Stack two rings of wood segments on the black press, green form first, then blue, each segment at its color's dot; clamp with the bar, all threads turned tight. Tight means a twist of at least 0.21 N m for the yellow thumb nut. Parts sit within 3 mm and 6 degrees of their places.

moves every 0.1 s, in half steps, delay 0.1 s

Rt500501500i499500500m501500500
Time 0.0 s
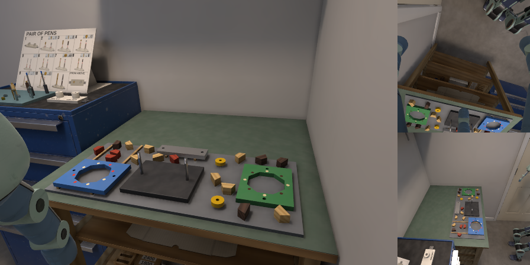C523 R474532261501600500410501545142t500418647i571541647m429541647e394436249

R507500516500496500500t500512500i490494500m510494500
R519500540500490500500
R525496565500488500500t500510499i491495499m509495499
R524492582500490500500t500507499i491495499m509495499
R503484583t500506500i490495500m510495500
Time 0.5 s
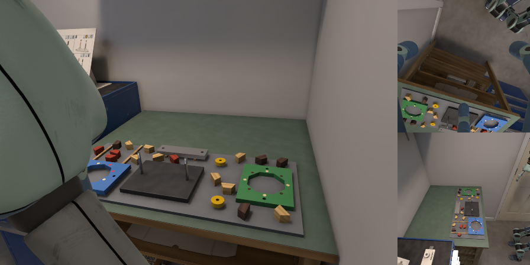C523 R478531272501600500408501538121t500431647i559534647m441534647e399437251

R474474576501504501500t500505500i490494500m510494500
R458470563t500506500i489494500m511494500
R460474548t500507500i490494500m510494500
R474482531t500508500i490494500m510494500
Rt500509500i490494500m510494500
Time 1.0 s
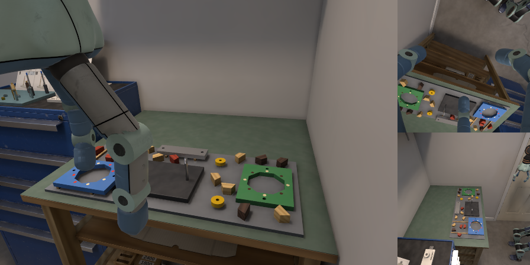C523 R471525289501600500408501539090t500441646i544525647m456525647e397437252

Rt500509500i490494500m510494500
Rt500509500i496497500m504497500
Rt500511500i496497500m504497500
Rt500512500i497498500m503498500
Rt500503500i493497499m507497499 B505498502
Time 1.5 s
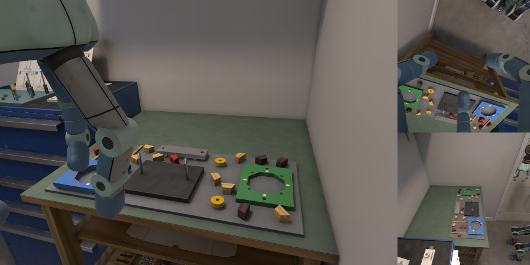C523 R471524290500600500408500539065t500457647i534519647m466519647e397437251

Rt500511497i482490494m518490494 B515494505
R503502503t500504499i496498499m504498499 B526490509
Rt500513498i490494497m510494497 B535486512
Rt500498502i510505503m490505503 B544483515
B551480517
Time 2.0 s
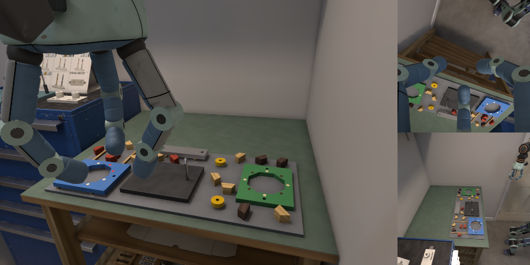C523 R479524301500600500407500537038t500470645i522513644m478513644e404437259

B556479519
B559477521
Rt500499500i501501500m499501500 B560477521
B561477521
B558478520
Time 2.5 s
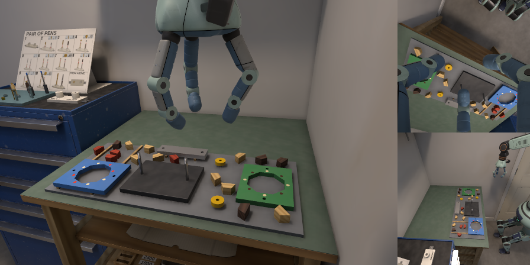C523 R499524331500600500404500529056t500464647i532518646m469518646e427437283

B554479519
B549481517
B541484514
B532488511
B523491508
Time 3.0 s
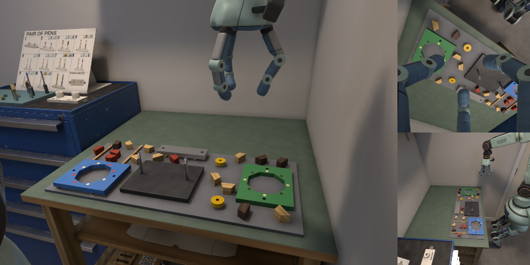C523 R514525359500600500403500523056t500464647i531518646m469518646e447437306

B513495505
R498498497
hold
hold
hold
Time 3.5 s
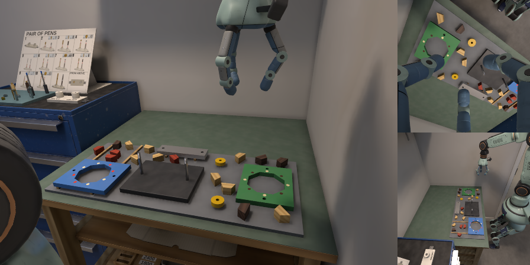C523 R516524363500600500402500522056t500464647i531518646m469518646e451437312

hold
hold
hold
hold
R500510500e500510500
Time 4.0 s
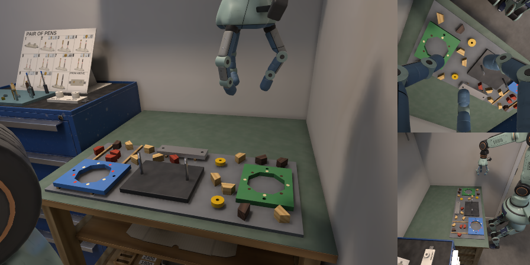C523 R516524363500600500402500522056t500464647i531518646m469518646e451437312

R499526498e500526500
R498540497e498540501
R501546497500500500500e501544502
R501548502e502544503
R501542502e501542502
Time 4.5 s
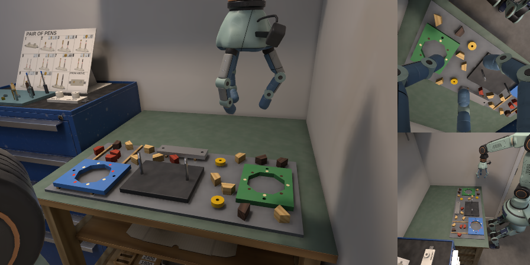C523 R516534363500600500402500522056t500464647i531518646m469518646e451444312

R500536500e497540499
R500536500e497540499
R501532502e497538499
R501522502e496534498
hold
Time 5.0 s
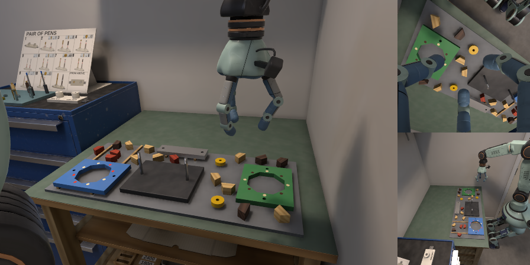C523 R516544363500600500402500522056t500464647i531518646m469518646e451455312

hold
hold
hold
hold
R519508507500502500500
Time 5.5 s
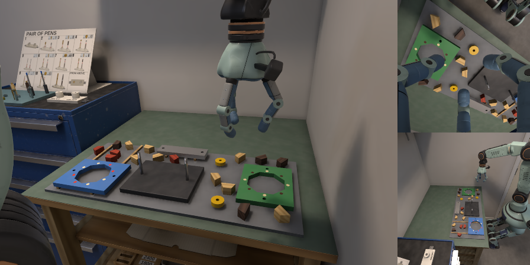C523 R516544363500600500402500522056t500464647i531518646m469518646e450457312

R539522515
R557552520500504500500
R566580523502506499500
R566596523
R563604523500502500500
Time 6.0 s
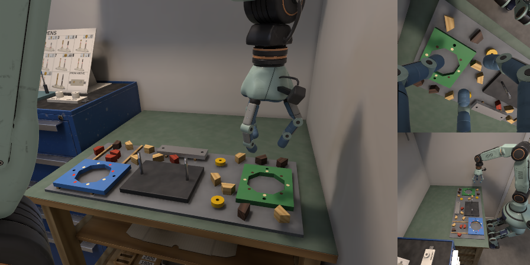C523 R529557368500600500403500525057t500464647i531518646m469518646e462461320

R554608519500504500500
R547608517
R531594510
R516570506
R506538501
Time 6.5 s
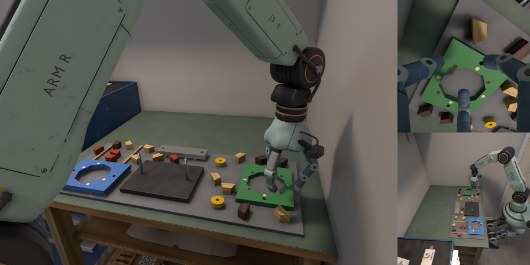C523 R542585372499600500404499527057t500464647i531518646m469518646e481473333

R502514499501500497500
hold
hold
R500522500502500499500
R502544499
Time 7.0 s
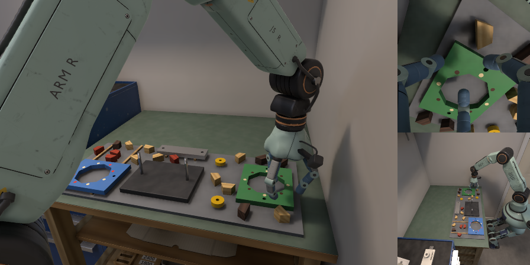C523 R542588372500600500404500527057t500464647i531518646m469518646e483475334

R502542499
R502528499t500505500i496498500m504498500
R500514500
R500508500t500505500i496498500m504498500
Rt500501500i496498500m504498500
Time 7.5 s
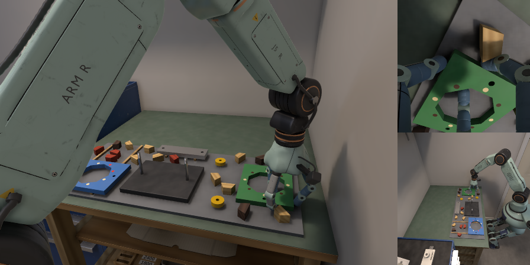C523 R542596372500600501404500527050t500467647i529517646m472516646e486478336

Rt500501500i499500500m500499500
Rt500509497i491495497m509494497
Rt500516494i481490492m518489492
R500496500t500521492i475486488m525486488
R498468501
R492440503500504500500i477489490m524485488
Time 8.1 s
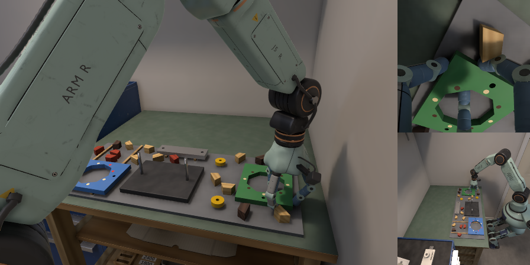C523 R542595372500600501404500527044t500471646i526513645m473516646e486478336

R468432507500518500500i478491490m525484487
R441438513500532500500
R426448518500540500500m524485488
R420458517500544500500
R418466518498546501500i478492491
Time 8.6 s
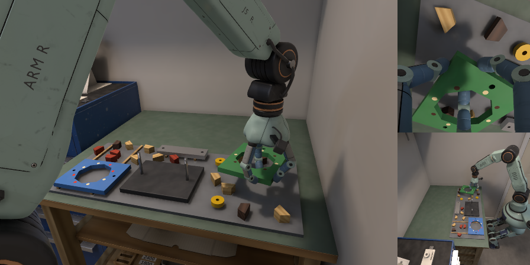C523 R529579375501600500414501550043t500471646i525513645m473516646e473469331

R417468520499546503500
R414472519501544502500
R411476518500544500500
R411478521500544500500
R412478520501544502500
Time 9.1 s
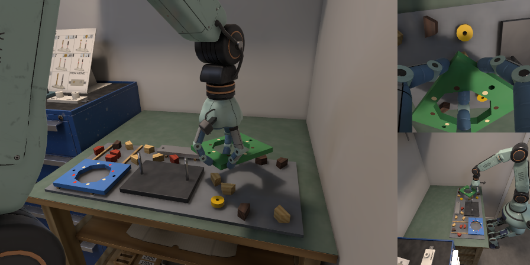C523 R505572381502600500443501582043t500472646i524514645m472516646e459462325

R411480521501544502500
R411482521501544502500i478492491m525484488
R408486521501542502500
R408488521501542502500
R410492520499542503500
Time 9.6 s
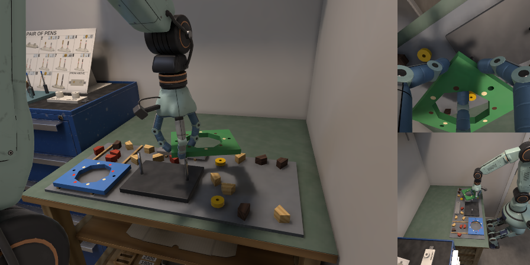C523 R480567386502600500480500598043t500472646i523515645m471515647e451459318

R409496522501542502500t500516494m527486487
R409502522500542500500
R411510521500540500500
R430522518501532502500
R451532513501522502500
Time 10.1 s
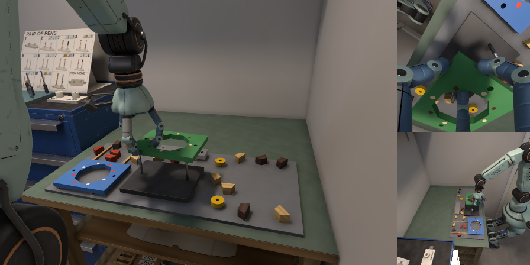C523 R456568392501600499519500598043t500472646i523515645m471515647e448459318

R473522506501512502500
hold
R500500500t499516494i480492492m528487487
hold
R501500502499498498500
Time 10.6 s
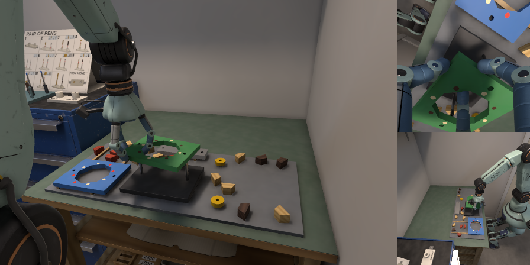C523 R451572393500600500527500596043t500472646i523515645m471516647e448460322

R499502503500486493500
R498502504502476489500
R499502503502484492500
hold
hold
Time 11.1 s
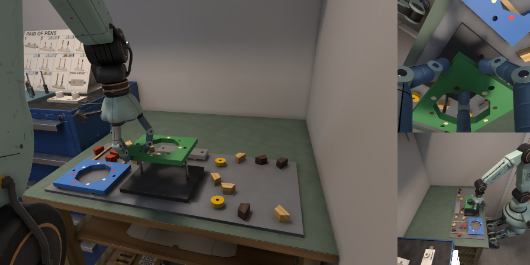C523 R451572394506600500516499599043t500472646i524515646m471516647e447460322

Rt499515494i480491491m528486486
hold
R500502500
R499506498501502497500t499514495i480492492
R499510498
R500510500
R500510500
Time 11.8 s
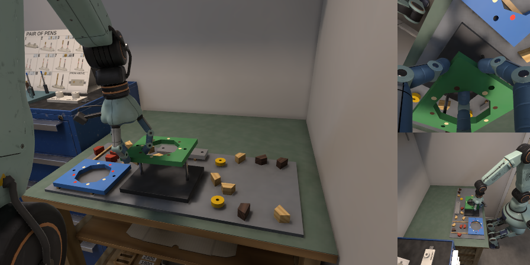C523 R451573393507600501516498599043t500472646i524515646m472517647e447460323

R502508499
R503504501
R503502501
R501500502t499514495i481493492m529485485
R499500503t499514495
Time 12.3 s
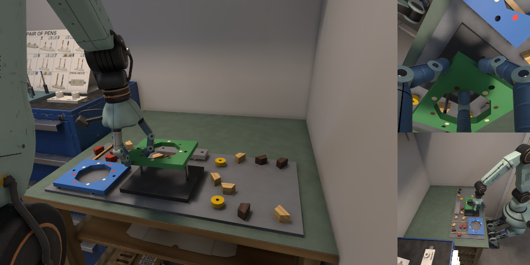C523 R451575393507600500516498599043t500472646i524515646m472517647e447461324

R498500504t499514495
R497500502t499514494m528486485
R497500499t499514494
R498500497t499514494
R501500497t499514495
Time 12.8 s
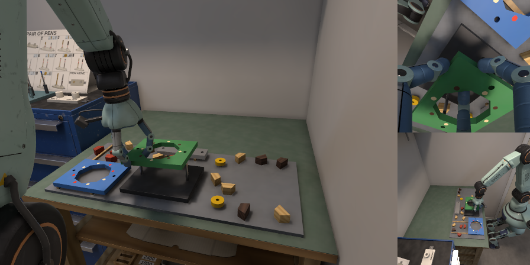C523 R451576394507600501517498599043t500472646i524515646m472516646e447461324

hold
R502502499500502500500
R501502502501504502500
R501502502501498502500
R503502501500490500500
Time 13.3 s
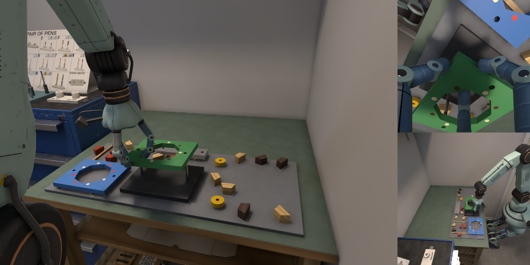C523 R451576394506600501518498598043t500472646i524515646m472517646e447461324

R502502499502496499500t499514495i480494492
R500500500502502499500t499514495
R498500501500502500500
Rt499514495
Rt499514495
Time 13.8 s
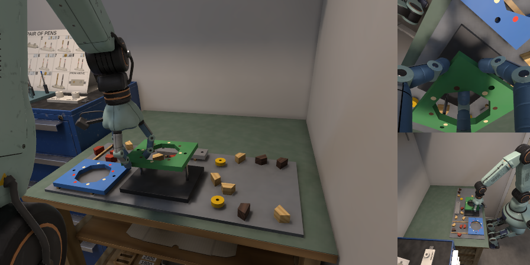C523 R451577393506600501516498599043t500472646i524515646m472516646e447461324

Rt499514495
Rt499513495
R503496501501500504500t499513495
R504494502502500506500t499513495
Rt499513495
R501500502t499514495
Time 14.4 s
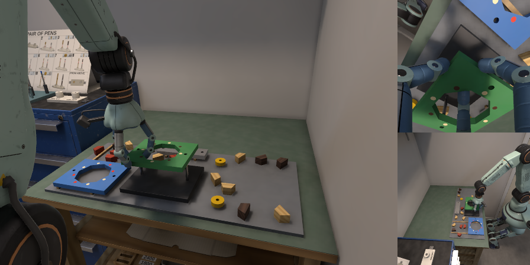C523 R451576394503600502516498599043t500472646i524515646m472516646e448461324

R501502502500502500500t499514495
Rt499514495
R501500502500498500500t499514495
R501502502500496500500t499514495
R499502503500502500500t499514495
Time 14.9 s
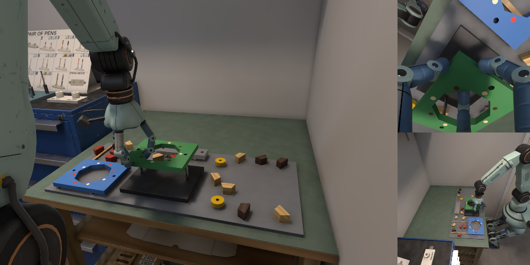C523 R451576394502600501516498599043t500472646i524515646m472516646e448461324

R498502501500508500500t499514495
R498500501502504499500
R501500502502496499500t499514495i479495492m528487485
Rt499514495
Rt499514495
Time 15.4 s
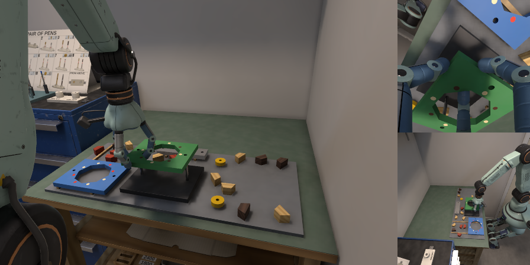C523 R451577394502600502517498599043t500472646i524515646m472516646e448461324

Rt499514495
Rt499514495
R501502502t499514495
R501510502499500498500t499513495
R501516504496500498500t499514495
R498514504t499513495
R498510504t499514495
R502506503
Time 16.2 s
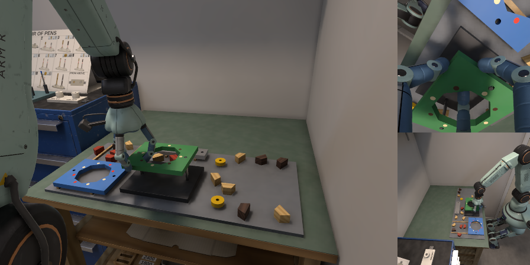C523 R451579394503600500517499599043t500471646i524515646m472515646e448461326

R506504501
R502502503
R499502506
R501502502
R503502498
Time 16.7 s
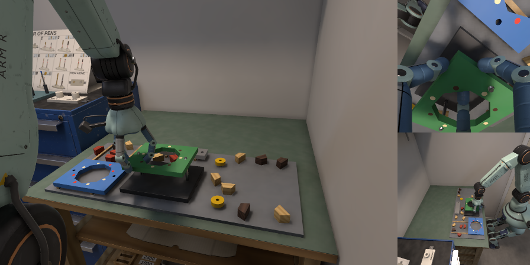C523 R451580394503600500517499599043t500471646i524514645m472515645e448462327

R504502499500498500500
R504502502500496500500
R499504503500502500500
R498504504500508500500
R499506503
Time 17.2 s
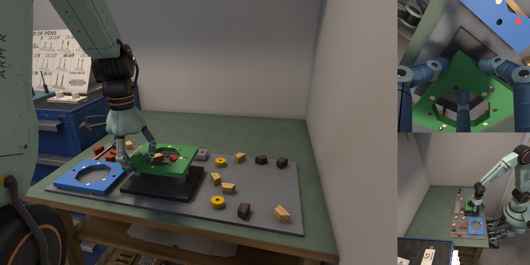C523 R451580394502600501516499599043t500471646i525515645m473515645e448462327

R501508502499498498500
hold
hold
Rt499515494i479497493
Rt499515494
R499504503497500499500t499515495m528489487
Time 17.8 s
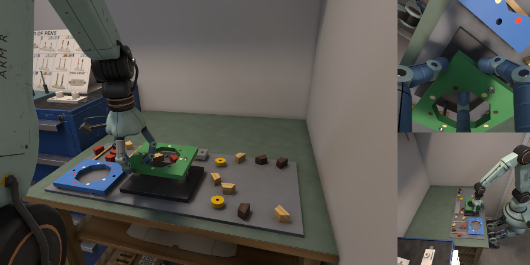C523 R451581394503600501517499599043t500470646i525514645m473515645e448462327

R502498506489500502500t499515495
R501494509482498502500t499515494
R503500508487498502500t499515494
R505504504
R501506504t499516494m529488485
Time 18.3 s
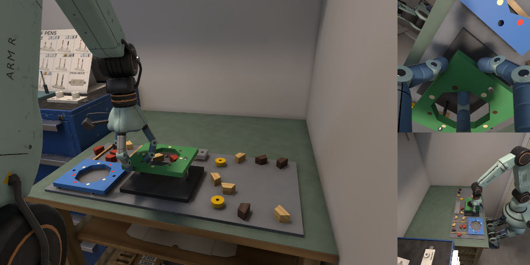C523 R451580394501600492516507598043t500470646i525514645m473515645e448463331

R496506505
R499506503t499516494i480498493m527488487
R504504502
R502504506
R498506508497502499500
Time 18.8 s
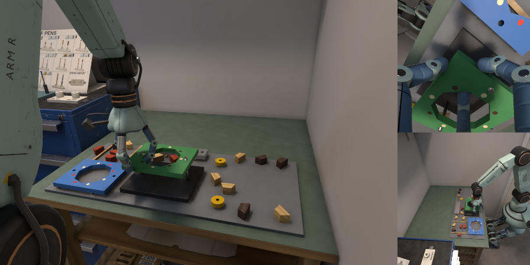C523 R451580394501600493516507598043t500470646i525514645m473515645e448463331

R497506507499504498500
R501506504499504498500
R502506503500498500500
R504506502498492501500
R502508503
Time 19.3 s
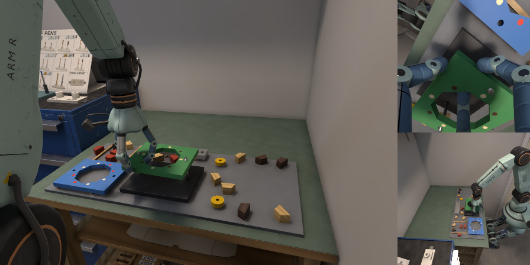C523 R451580394502600492516507598043t500469647i524513645m473515645e448464332

R501510504499502498500
R501510504499504498500
Rt499517493i481498494m526488488
hold
Rt499518493
Rt499514495i486498496m520491492
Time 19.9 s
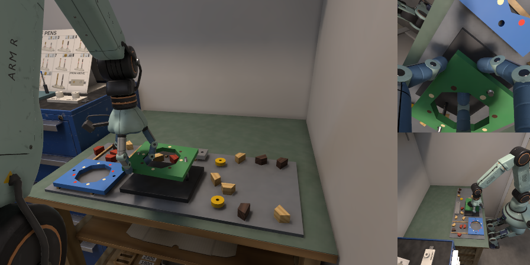C523 R451581394502600492516507598043t500469647i524514645m474515644e448464332

Rt500505499i495500499m507497498
Rt500499500i501501500m499500500
Rt500497500i502502500m497501500
Ri502502500m498501500
hold
Rm501500500
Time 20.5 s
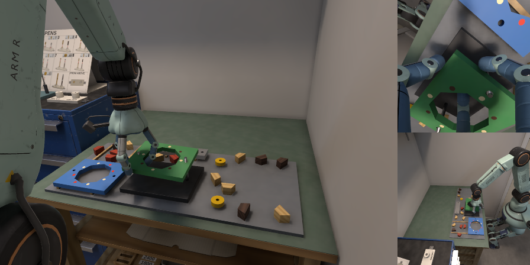C523 R451582395502600492516508598050t500464647i527515645m472516645e448464333

hold
hold
R501494494520512508500
R502490489537522516500
R502492489528516513500t500501499
Rt500506500i502502502m497502502
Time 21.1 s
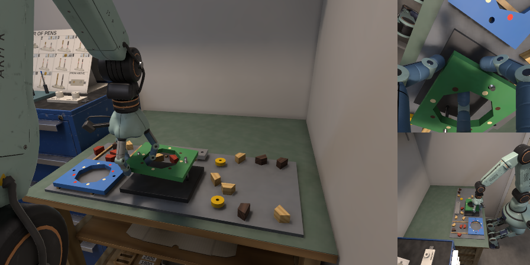C523 R452581394495600508526493596051t500465647i528516645m472516645e449461325

R499500503t500505500i502502501
Rt500505500
R502500499502500499500t500504499i495497499m504497499
Rt500512496i485491495m515491495
Rt500518492i477487490m523487490
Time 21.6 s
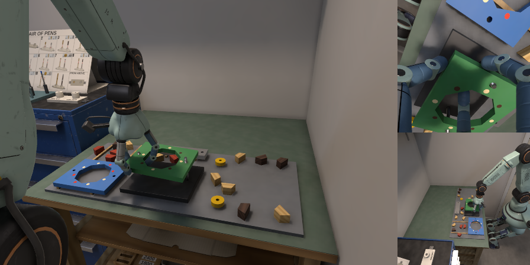C523 R452581394494599510527492596049t500469647i528516646m471517646e449460323

Rt500519492i477487489m522487490
Ri478489490
Ri478491491
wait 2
R501494504493500493500
R500490507487500487500i478492491m520486491
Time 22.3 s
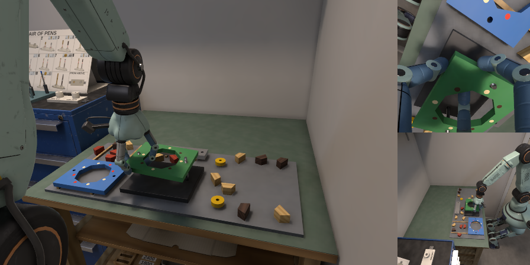C523 R452581394495599509526492596044t500470646i526513645m473516645e449460323

R503494505490500492500
R505500504498498497500
R502502503499502498500i478493491m521485490
R498500504499506498500
R501502502502500499500
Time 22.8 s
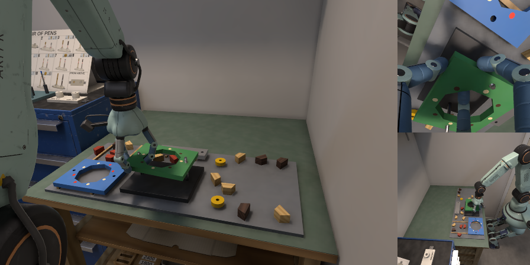C523 R451580394499600503526497597044t500470646i526512645m473516646e448461326

R504502499502496499500
R502500503499502498500
R499502506499508498500
R501506504i478494492m520484489
R503508501500500500500
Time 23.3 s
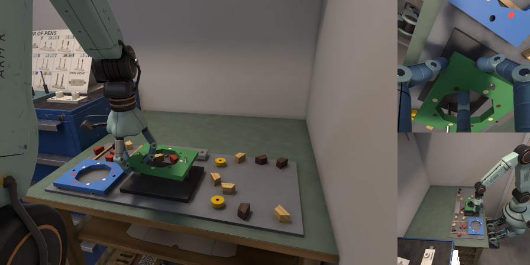C523 R451580394500600504527496596044t500470646i526512645m473515646e448461326

R503506501500498500500
hold
hold
R502518503498500497500
R502532503497500492500
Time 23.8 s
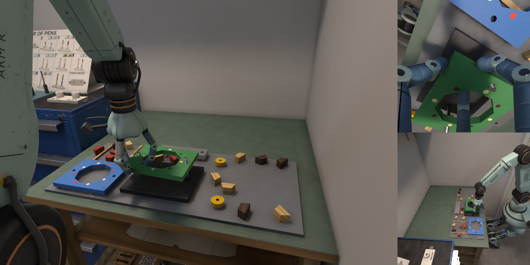C523 R451582394500600504525496597044t500470646i526513645m473515646e448461326

R502536503i477495491
R504532502
R504532502
R504530502
R504522502
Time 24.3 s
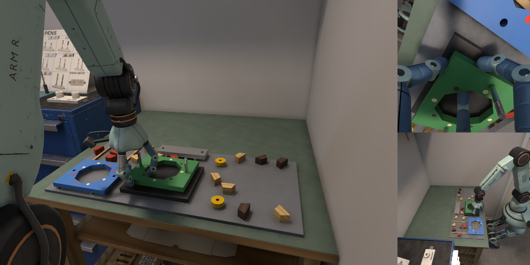C523 R451591394503600503525497597044t500470646i526513645m473515646e448464333

R504514502i477496492m519484490
hold
R504506502
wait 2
Rt500509497i489497497m510491496
Rt500499500i499500500m501500500
Rt500498500i502501500m498501500
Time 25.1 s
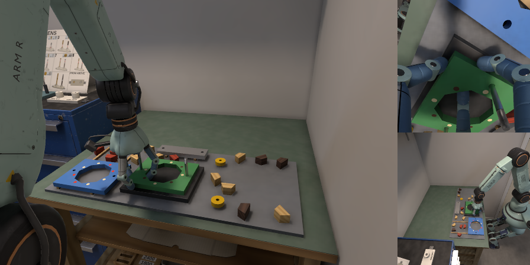C523 R451593394503600503525497597045t500469646i526512645m473515646e448465335

Rt500498500
Rt500499500
hold
R501488502i499501500
R501454502
R496424512500494500500t500498501i501504501m503499501
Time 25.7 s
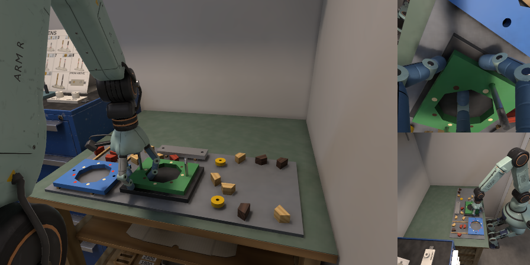C523 R452592394503600502526497597050t500466646i529513645m471516646e448465334

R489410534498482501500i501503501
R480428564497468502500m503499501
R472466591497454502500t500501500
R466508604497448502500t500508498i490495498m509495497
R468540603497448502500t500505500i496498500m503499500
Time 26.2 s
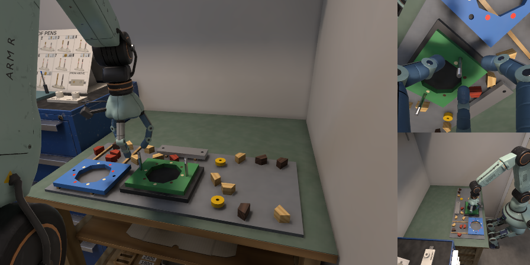C523 R448574407502600502503498600050t500464647i529517646m474515647e447464333

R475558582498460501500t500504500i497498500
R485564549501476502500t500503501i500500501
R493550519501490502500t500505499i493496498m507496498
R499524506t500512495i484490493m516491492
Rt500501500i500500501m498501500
